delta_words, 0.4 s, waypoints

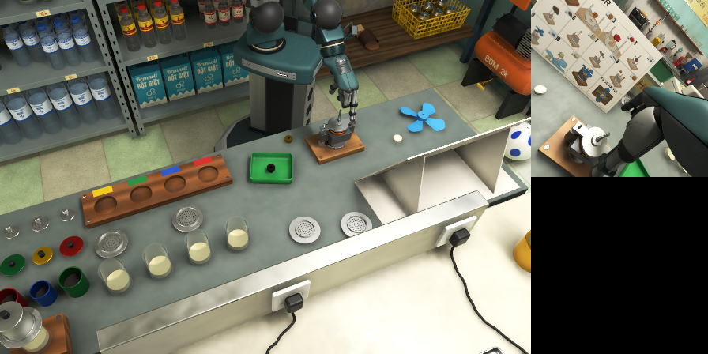R 207 813 890, 0 100 0, 38 0 -93, 72, tips 15 -12 123, 15 105 124, 6 43 75. Base. Camera 1784, 0 79 62, 100 0 0

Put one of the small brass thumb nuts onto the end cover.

R right 11 away 18 tipaway 0 close 23t500517501i500486502m500500500 B499500500
